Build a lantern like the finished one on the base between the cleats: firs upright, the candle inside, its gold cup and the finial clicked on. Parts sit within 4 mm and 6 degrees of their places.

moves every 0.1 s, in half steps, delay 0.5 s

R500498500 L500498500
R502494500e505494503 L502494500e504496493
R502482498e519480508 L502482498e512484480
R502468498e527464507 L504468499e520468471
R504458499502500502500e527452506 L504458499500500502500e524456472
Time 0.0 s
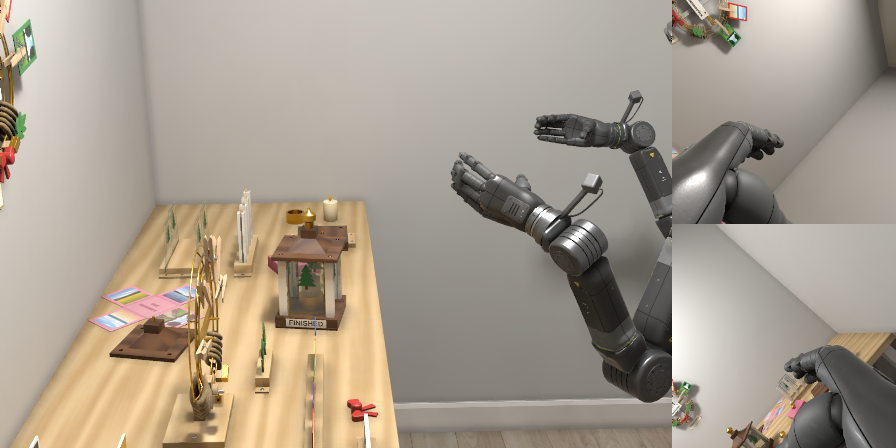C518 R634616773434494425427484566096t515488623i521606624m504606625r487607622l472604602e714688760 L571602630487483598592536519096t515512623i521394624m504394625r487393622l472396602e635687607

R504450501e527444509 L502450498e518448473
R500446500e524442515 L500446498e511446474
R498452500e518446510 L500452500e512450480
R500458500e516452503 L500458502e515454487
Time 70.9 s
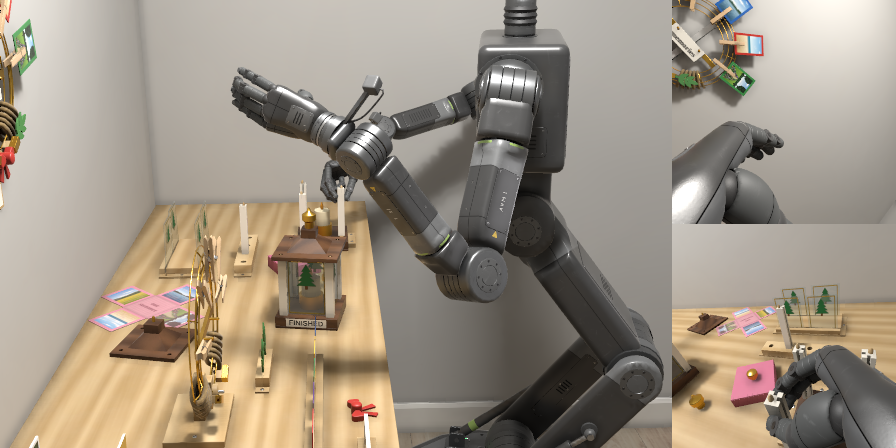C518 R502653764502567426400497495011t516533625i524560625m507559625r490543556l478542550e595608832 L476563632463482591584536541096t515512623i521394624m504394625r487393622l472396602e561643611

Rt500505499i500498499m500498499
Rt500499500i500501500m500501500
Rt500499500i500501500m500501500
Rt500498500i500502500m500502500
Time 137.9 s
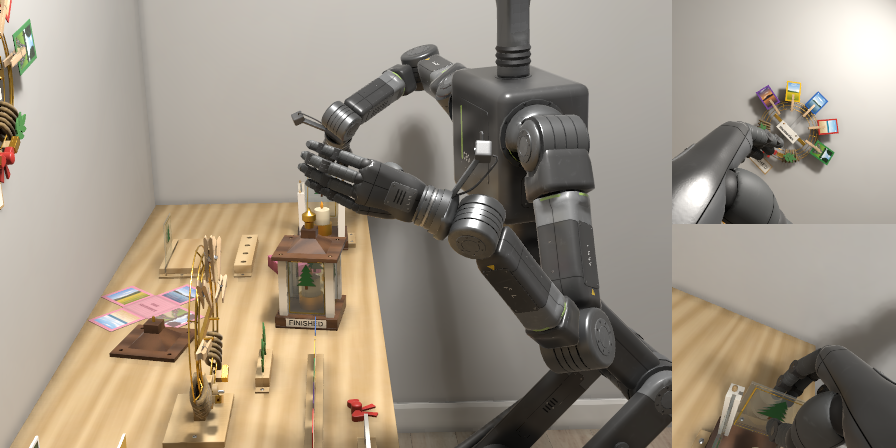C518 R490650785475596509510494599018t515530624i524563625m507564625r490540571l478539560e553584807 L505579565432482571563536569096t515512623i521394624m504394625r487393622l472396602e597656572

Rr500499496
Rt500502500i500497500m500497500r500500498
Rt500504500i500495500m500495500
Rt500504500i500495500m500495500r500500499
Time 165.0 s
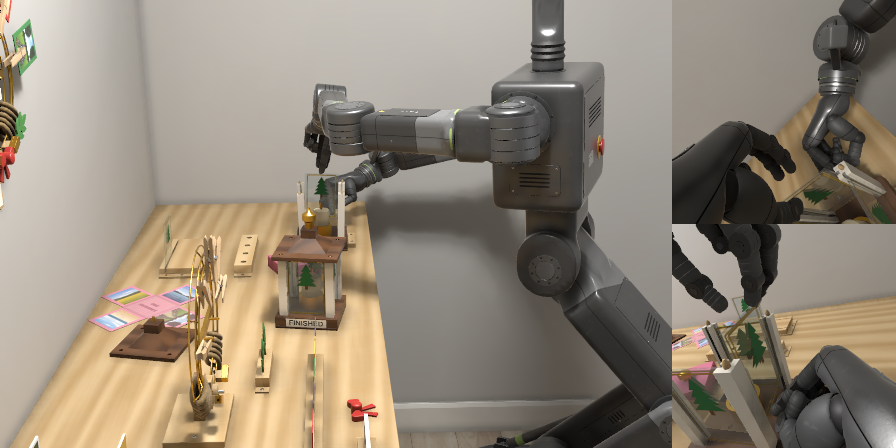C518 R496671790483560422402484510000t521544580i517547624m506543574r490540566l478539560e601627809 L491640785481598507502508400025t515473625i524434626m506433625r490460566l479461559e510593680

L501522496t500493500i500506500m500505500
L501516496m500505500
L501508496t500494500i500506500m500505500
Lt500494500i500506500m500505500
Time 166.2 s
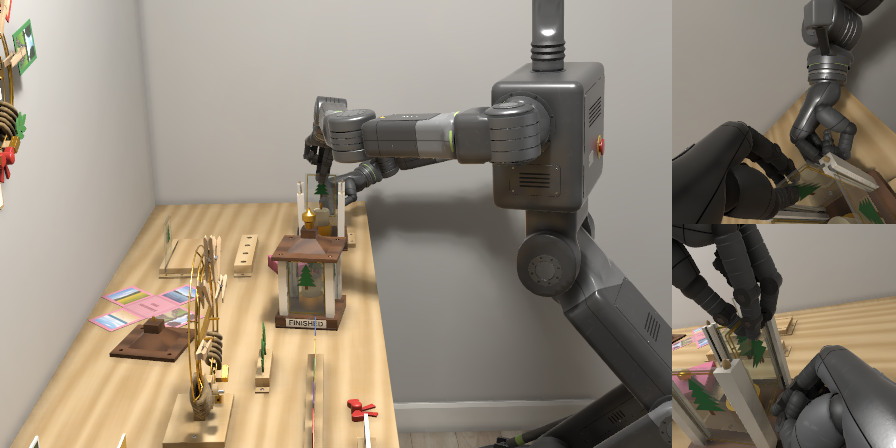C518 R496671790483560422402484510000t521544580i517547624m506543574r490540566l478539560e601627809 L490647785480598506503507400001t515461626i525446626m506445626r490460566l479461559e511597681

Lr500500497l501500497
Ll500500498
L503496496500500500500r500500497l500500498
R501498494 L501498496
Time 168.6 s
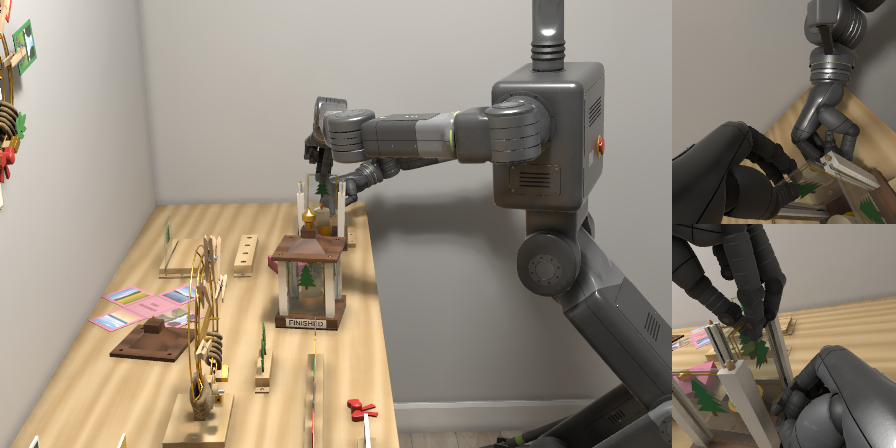C518 R497671789481560422402484511000t521544580i517547624m506543574r490540566l478539560e602627809 L490648785480598506504507400000t517459625i527447626m506446625r490458556l478458551e511598680

R500504469i499504501
R500504467i500503501 L503506495
R499506465498494500500
R499506463
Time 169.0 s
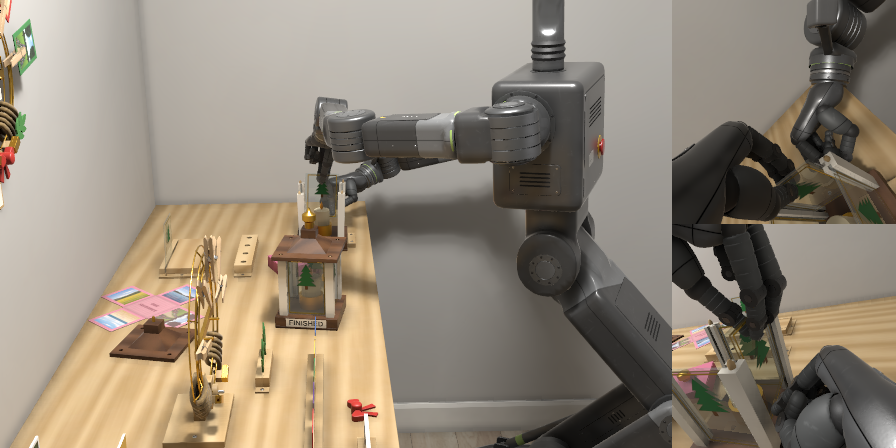C518 R497671789481560422402484511000t521544580i517548624m506543574r490540566l478539560e602627809 L491648785480598506503507400000t515458624i524447625m508446625r490457556l478458551e511598680

R500506461
R500506459
hold
hold
R500508457
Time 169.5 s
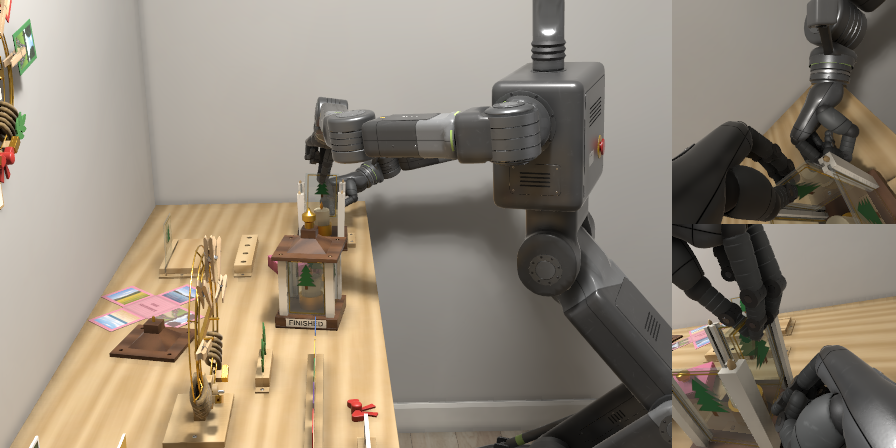C518 R497671789481560423402484512000t521544580i517548625m506543574r490540566l478539560e602627809 L491648785480598506504507400000t515458624i524447625m508446625r490457556l478458551e510598680

L501506494
R501508455
R501510453
R500510451 Li495518491
L499508494
R500512449
R500512447
R501512445
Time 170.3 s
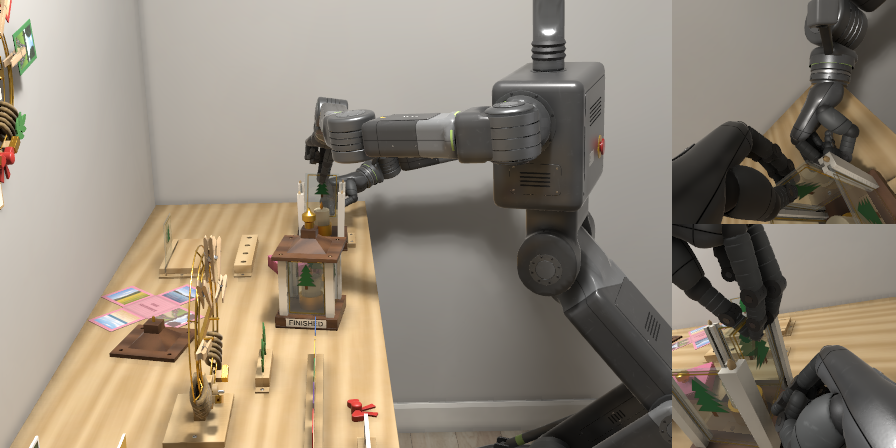C518 R497671789480560423402484512000t521544580i517548625m506543574r490540566l478539560e603627809 L491648785480598506504507400000t515459624i524447625m508447625r490457556l478458551e510598680

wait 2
L502508492
R501514445 L502510490
R501514443
R501516443e491508492 L502512490t506466481i493518491
R502516441 L504512491
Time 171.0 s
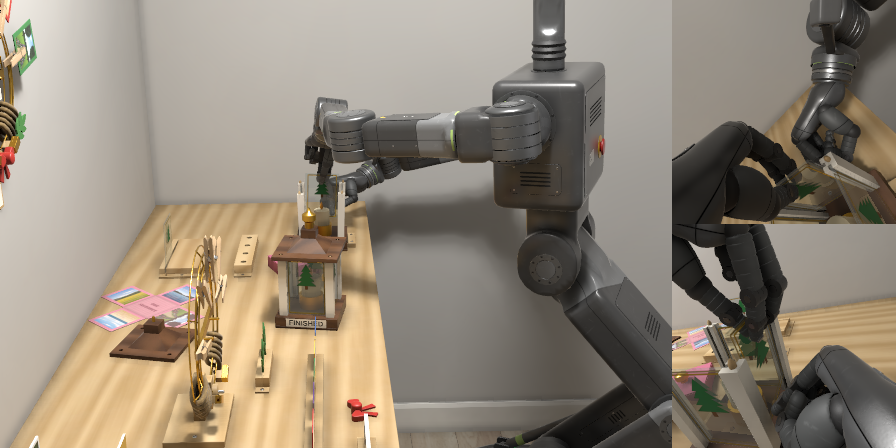C518 R497671789479560423402483513000t521544580i517548624m506543574r490540566l478539560e603627809 L490648785480598506504507400000t515459624i526448625m508447624r490457556l478458551e510598680

R500518441
R500518439i500504501 L504512493
R502520439 L504512493
R502516437i500504501 L505514493
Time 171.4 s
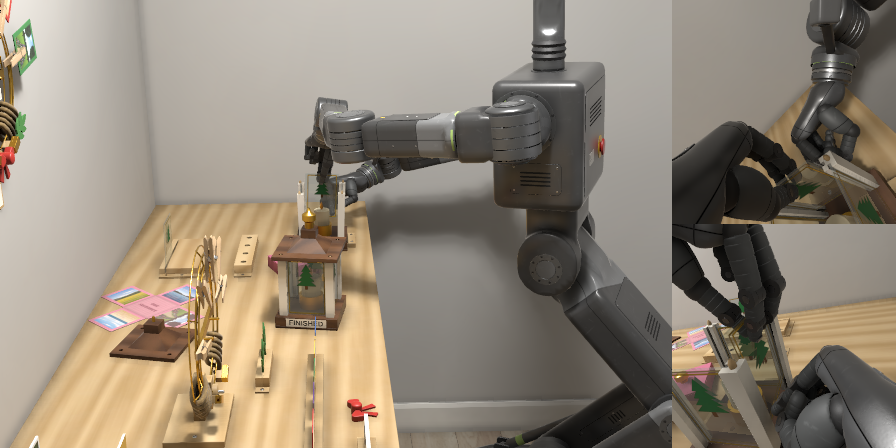C518 R496671789479560423402483513000t521544580i517548624m506543574r490540566l478539560e603627809 L490648785480598506504507400000t515459624i526448625m508447624r490457556l478458551e510598679

R502516437i500503501 L506514491
R503518435 L508514491
Ri500504501
R503518435
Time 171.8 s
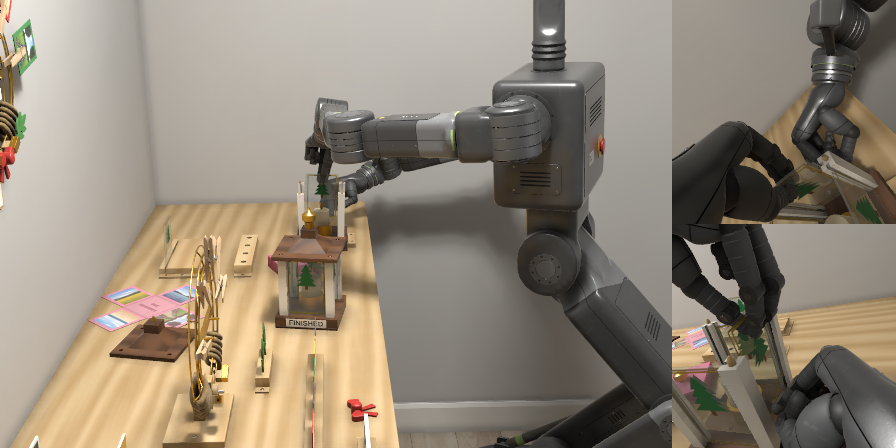C518 R496672789479560423402483513000t521544580i517548625m506543574r490540566l478539560e603626810 L491648785480598506504507400000t515458624i523447625m508446625r490457556l478458551e510598679

Ri500504501
hold
hold
R502514441i499505501
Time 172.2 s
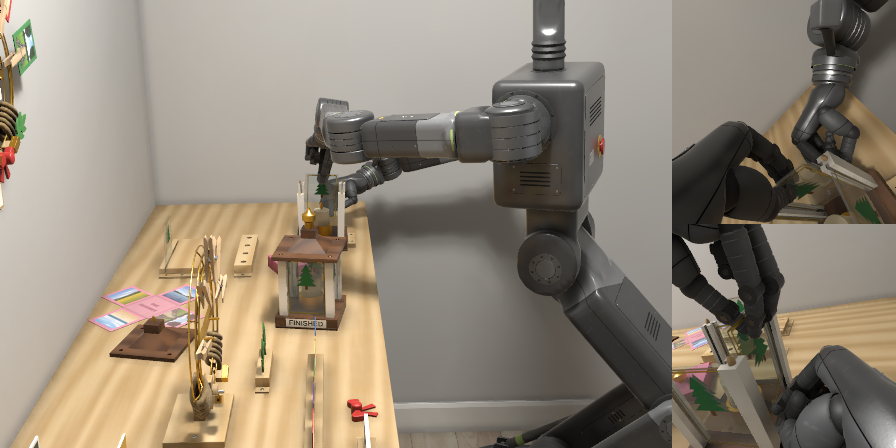C518 R496672789479561423402483514000t521544580i517549625m506543574r490540566l478539560e603627809 L491648785480598507504507400000t514458624i523447625m508446625r490457556l478458551e510598679

R502512447
R503510456i499506501
R502508462 Lt508467483m497515491
R500506467
R501504474
R502502480i499506501
R501500486
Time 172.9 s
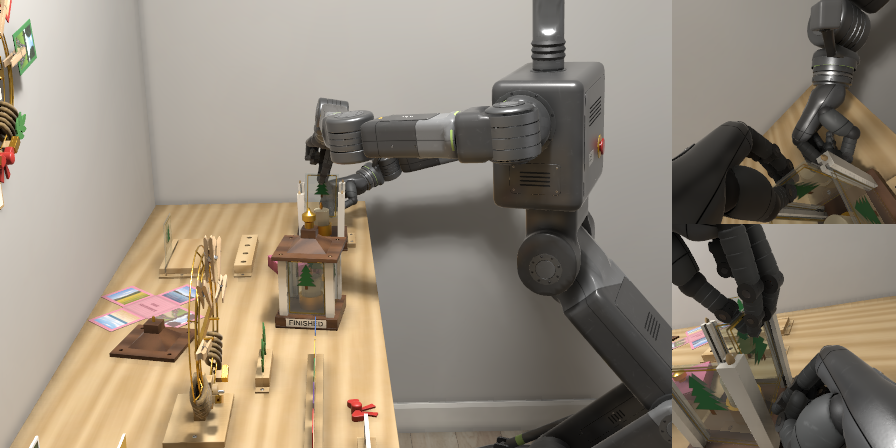C518 R496672789479560423402483513000t521544580i517549625m506543574r490540566l478539560e603627809 L491648785480598507504508400000t514458624i523447625m508446625r490457556l478458551e510598678

R500498492
R500496498
R500496500492498500500
R500496502486496499500
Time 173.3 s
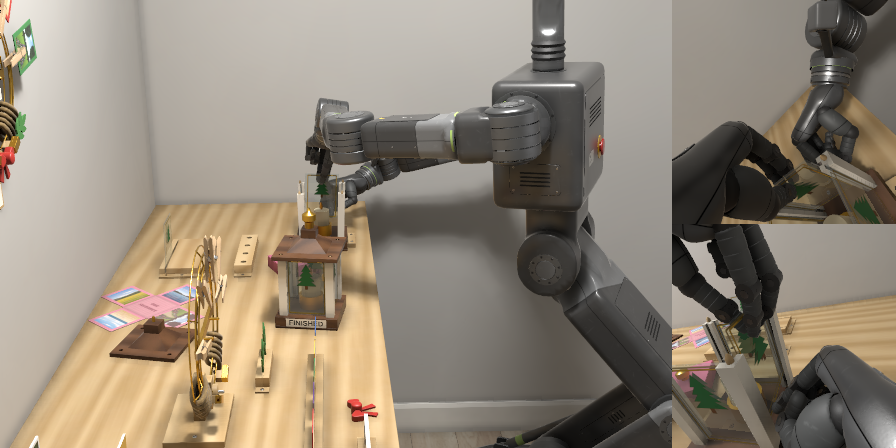C518 R496672789481560422402484511000t521544580i517550625m506543574r490540566l478539560e602627809 L491648784480598507504508400000t514458624i523446626m505446625r490457556l478458551e510598679

R500496502484496497500i500501500
R500496502484496497500i500498499
R500496502482498498500i500498499e476516479
R500496500484498499500i500501500
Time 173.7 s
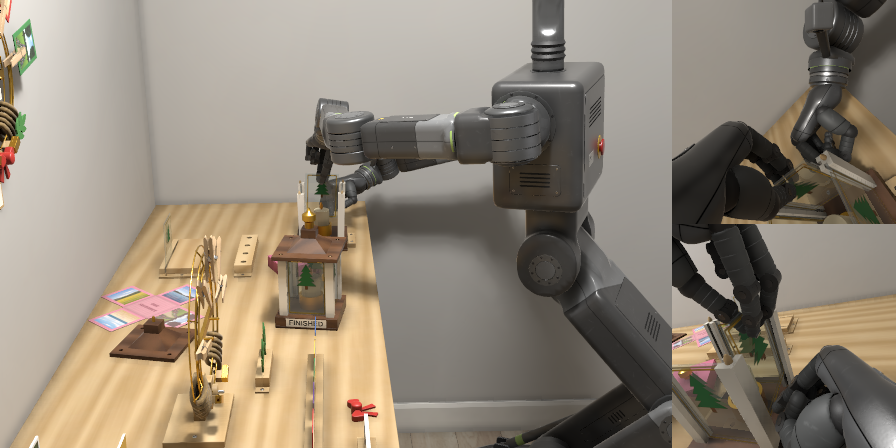C518 R497672789483560422402484510000t521544580i517551625m506543574r490540566l478539560e601627808 L491648784480598507504508400000t514457624i523446626m505445625r490457556l478458551e510598679

R505498497490498498500i500502501
R505496495i500502501e499512494
R505498497 L505514493
hold
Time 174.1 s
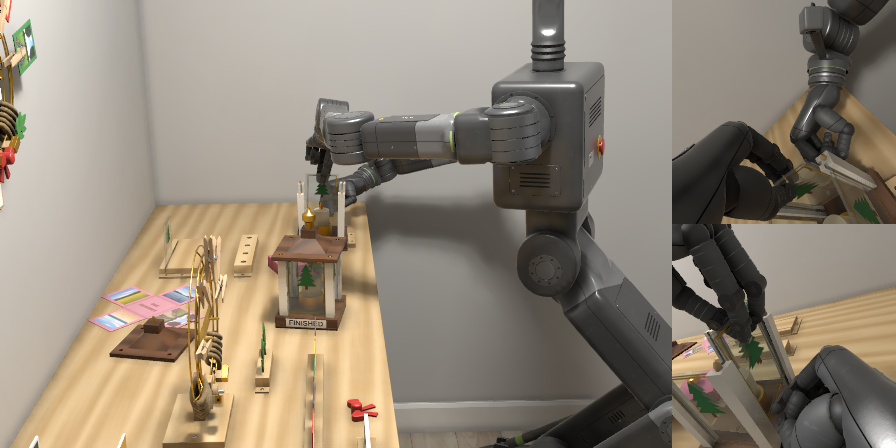C518 R496671790485552416401487509000t521544580i517549625m506543574r490540566l478539560e597629806 L491648784480598507504508400000t514457624i523446626m505445625r490457556l478458551e510598679

hold
hold
R501498494
R504498491 L504516493
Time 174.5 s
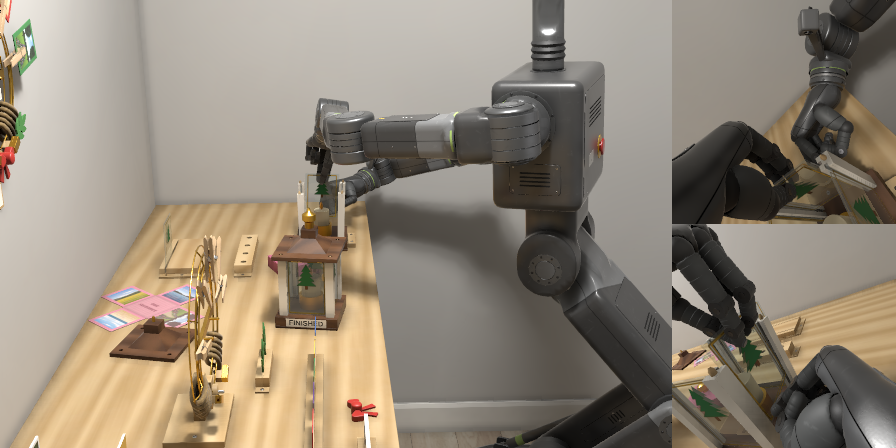C518 R497671790487544411401488509000t521544580i518547624m506543574r490540566l478539560e595631803 L491648784480598507504508400000t513457624i523446626m505445625r490457556l478458551e510598679

R504498489
R503498486
R502500482
R502500480i500498499 L504516493
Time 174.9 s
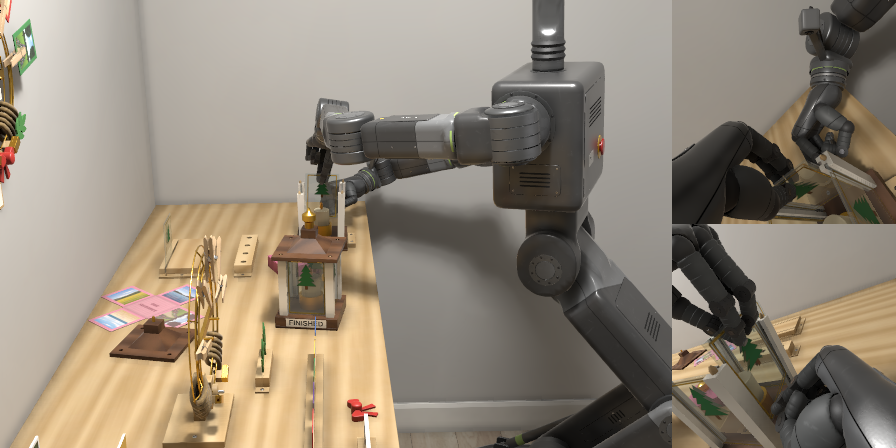C518 R497671790487544411401489509000t521544580i518548625m506543574r490540566l478539560e595632803 L491648784480598507504508400000t513457624i523446626m505445625r490457556l478458551e510598679

R501502476
R502502472i500497499
R502504468
R503504464
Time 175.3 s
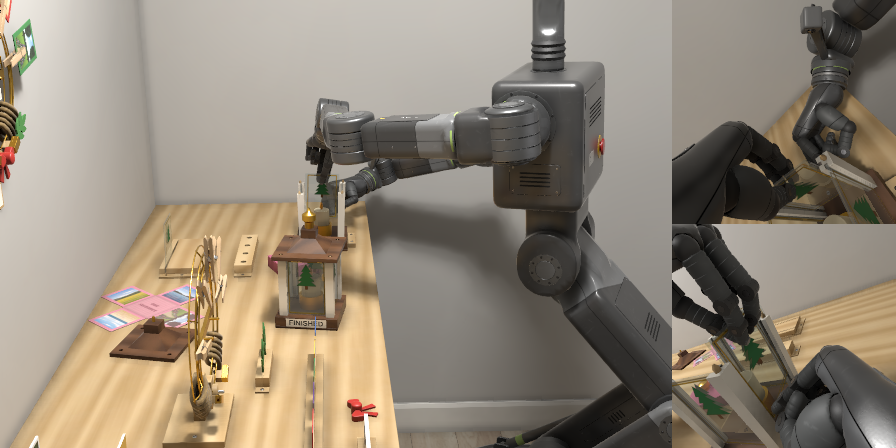C518 R497671789486544411401488510000t521544580i517549625m506543574r490540566l478539560e597632803 L491648785480598507504508400000t513457624i523446626m505446625r490457556l478458551e510598679

R502504460
R502504458i500497499
R503506454i501496499
R502506449
